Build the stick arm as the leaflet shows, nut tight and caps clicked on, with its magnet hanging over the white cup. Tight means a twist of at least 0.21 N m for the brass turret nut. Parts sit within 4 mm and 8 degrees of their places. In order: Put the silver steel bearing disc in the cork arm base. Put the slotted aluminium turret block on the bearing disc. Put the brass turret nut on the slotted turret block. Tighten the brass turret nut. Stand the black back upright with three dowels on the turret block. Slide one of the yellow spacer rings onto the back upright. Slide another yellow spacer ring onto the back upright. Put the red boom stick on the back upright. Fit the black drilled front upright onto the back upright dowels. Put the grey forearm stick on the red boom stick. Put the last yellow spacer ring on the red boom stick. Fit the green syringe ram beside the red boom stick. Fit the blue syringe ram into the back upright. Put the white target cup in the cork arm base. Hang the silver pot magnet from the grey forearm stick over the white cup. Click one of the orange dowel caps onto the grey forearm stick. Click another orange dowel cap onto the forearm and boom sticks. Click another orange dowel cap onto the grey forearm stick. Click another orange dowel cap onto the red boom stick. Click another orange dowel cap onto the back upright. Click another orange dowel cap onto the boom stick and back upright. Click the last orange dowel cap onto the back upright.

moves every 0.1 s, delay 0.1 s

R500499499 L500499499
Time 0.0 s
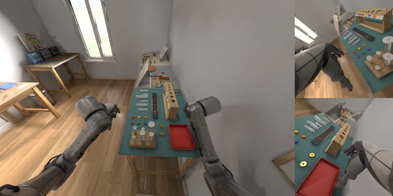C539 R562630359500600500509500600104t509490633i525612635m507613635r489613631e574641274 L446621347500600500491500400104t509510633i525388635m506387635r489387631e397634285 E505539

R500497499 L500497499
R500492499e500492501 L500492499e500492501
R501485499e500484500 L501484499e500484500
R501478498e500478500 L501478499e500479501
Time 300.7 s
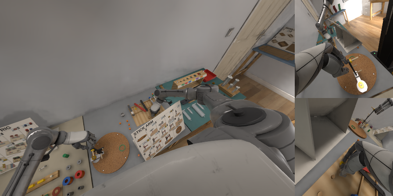C552 R514711365500600499428500431001t518539622i519564623m507548572r489545565e578606338 L410662285510598481412500453011t516463634i524436635m507436635r489435631e379627200 E476552

hold
hold
Ri501496499
R501499499
Rt500501500i500499500
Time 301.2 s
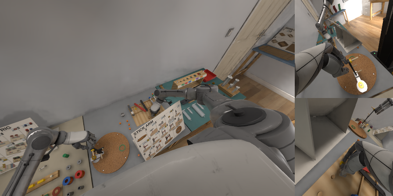C552 R514711365500600499428500431001t518539622i519564624m507548572r489545565e578606338 L410662285510598481412500453011t516463634i524436635m507436635r489435631e379627200 E476552

Rt500499500i500501500
hold
Rt500498500i500502500
Rt499497500i499503500m500500502r500499501
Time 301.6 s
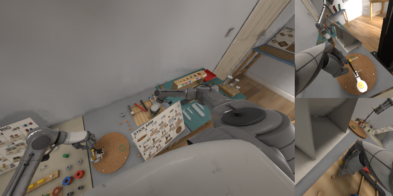C552 R515711365500600499428500431002t518538622i519564624m507548572r489545565e578606338 L410662285510598481412500453011t516463634i524436635m507436635r489435631e379627200 E476552

Rt499493500i499506499m500499504r500499504
Rt499490501i499509500m500499505r500499505
Ri499507500m500500502
Rm500500504r500499503
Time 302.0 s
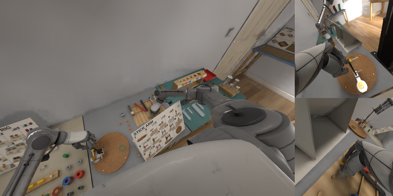C552 R515711365500600499428500431011t517532622i518570623m507547576r489544568e578606338 L410662285510598481412500453011t516463634i524436635m507436635r489435631e379627200 E476552

hold
hold
hold
R500494499
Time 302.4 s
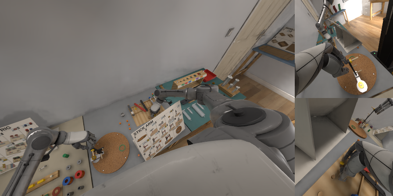C552 R514711365500600499428500431017t516527623i517574624m507547580r489543571e578606338 L410662285510598481412500453011t516463634i524436635m507436635r489435631e379627200 E476552

R501487499
R501478500
R500473499
R500481499
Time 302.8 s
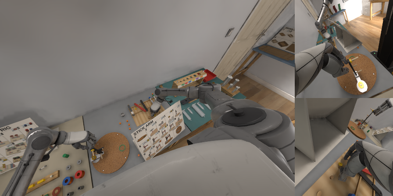C552 R515706365500600500428500431017t516527623i517574624m507547580r489543571e581603338 L410662285510598481412500453011t516463634i524436635m507436635r489435631e379627200 E476552

R500493499
hold
hold
hold
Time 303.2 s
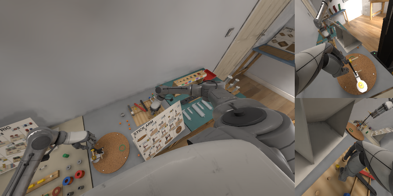C552 R515702365500600500428500431017t516527623i517574624m507547580r489543571e584601339 L410662285510598481412500453011t516463634i524436635m507436635r489435631e379627200 E476552

hold
R500499499500488500500t500502500i500498500
R500500499500477499500t500503499i500497499
R499501499499474498500t501506498i501494498m500500497r500501497e470500511
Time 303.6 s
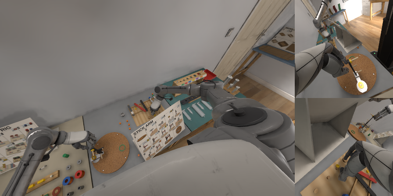C552 R514702365500600500440500420015t516529622i517573624m507547580r489543571e579601341 L410662285510598481412500453011t516463634i524436635m507436635r489435631e378627200 E476552

R500501499499474497500t500501500i500499500m499500500r500500501
R500500499500473497500m500500501r500500501
R500500498500473497500m500500502
R500500498500473497500
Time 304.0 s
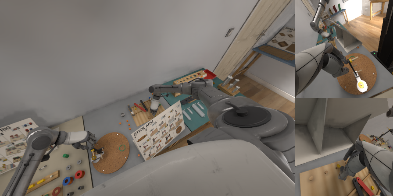C552 R515702365504600500475501403013t516530622i518572624m507547580r489543571e568602344 L410662285510598481412500453011t516463634i524436635m507436635r489435631e379627200 E476552

R501501498500473497500t500499500
R500502498500473497500
R500502498500473497500e473500505
R500502498500473497500
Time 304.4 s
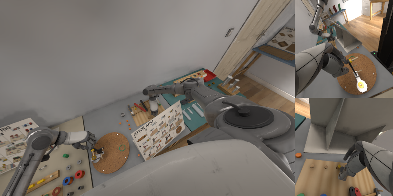C552 R515703364506600501510501400014t516529622i518572624m507547580r489543571e561602345 L410662285510598481412500453011t516463634i524436635m507436635r489435631e379627200 E476552

R500503498501473497500
R499504497501473498500
R500504497502473498500
R499504497502473498500
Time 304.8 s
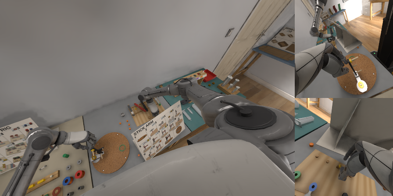C552 R515705364508600506552501415014t516529622i518572624m507547580r489543571e553602346 L410662285510598481412500453011t516463634i524436635m507436635r489435631e379627200 E476552

R499505497502474498500
R499505497501474498500
R500504496501475498500e489499501
R501502497501485498500
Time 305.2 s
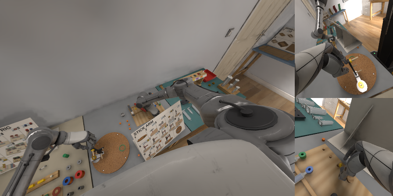C552 R514708363507599510581500441014t516529622i518572624m507547580r489543571e549603347 L410662285510598481412500453011t516463634i524436635m507436635r489435631e379627200 E476552

R501500499501495499500
hold
hold
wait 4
R501500500
